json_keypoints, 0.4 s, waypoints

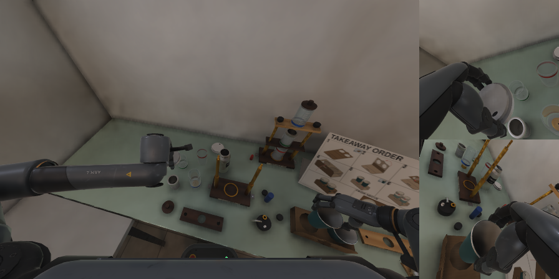R 249 -419 982, 2 0 -100, 77 64 1, 67, tips 16 6 124, 27 89 125, 6 89 124, -14 43 56. L 458 166 1041, 0 0 -100, -93 -36 0, 78, tips 16 1 124, 28 -94 125, 6 -94 124, -14 -43 56. Base. Head 0 49. Camera 127 1 1527, 66 0 -75, 0 -100 0
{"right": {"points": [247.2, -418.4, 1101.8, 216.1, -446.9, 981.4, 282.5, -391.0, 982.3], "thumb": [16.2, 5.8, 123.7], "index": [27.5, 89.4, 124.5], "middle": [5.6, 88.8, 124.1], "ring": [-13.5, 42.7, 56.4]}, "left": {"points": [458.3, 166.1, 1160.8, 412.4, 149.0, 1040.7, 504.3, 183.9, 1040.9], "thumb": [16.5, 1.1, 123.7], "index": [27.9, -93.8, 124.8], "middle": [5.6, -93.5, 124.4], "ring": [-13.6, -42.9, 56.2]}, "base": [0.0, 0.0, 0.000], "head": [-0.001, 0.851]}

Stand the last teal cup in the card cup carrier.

{"right": {"points": [248.6, -418.3, 1096.0, 222.6, -442.1, 975.7, 278.0, -395.5, 976.3], "thumb": [17.6, 17.0, 123.4], "index": [27.5, 84.3, 125.1], "middle": [5.6, 84.3, 123.6], "ring": [-13.4, 42.7, 56.4]}, "left": {"points": [459.2, 165.5, 1160.5, 420.2, 151.2, 1040.5, 498.1, 180.8, 1040.6], "thumb": [16.9, -7.9, 124.7], "index": [28.0, -89.3, 125.4], "middle": [4.6, -89.6, 124.4], "ring": [-13.5, -42.9, 56.1]}}
